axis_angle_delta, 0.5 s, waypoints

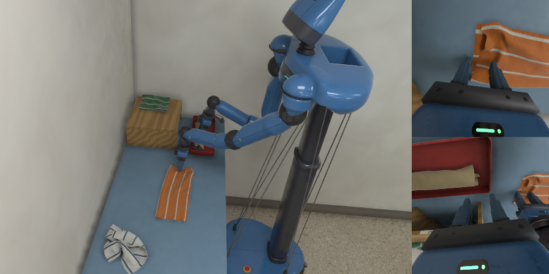R 443 -258 983, 26 0 -97, -9 100 -2, 42. L 539 -85 866, 6 7 -100, 7 99 7, 43. Base. Camera 471 1508 2245, -3 -81 -59, -100 -3 9

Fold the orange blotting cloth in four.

right position: 0.0 0.0 0.0
left position: 0.1 0.0 -1.4
base: 0.0 0.0 0.0
